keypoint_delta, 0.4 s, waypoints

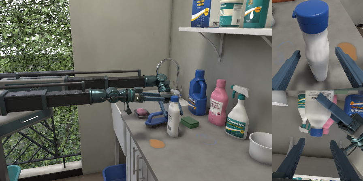R 120 341 1004, 96 13 25, -25 -1 97, 57. L 198 441 1026, 21 54 -81, -97 0 -25, 80. Camera 1468, 0 29 96, 100 -1 0

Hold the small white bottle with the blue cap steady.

R500500500 L500500499549500514450499488
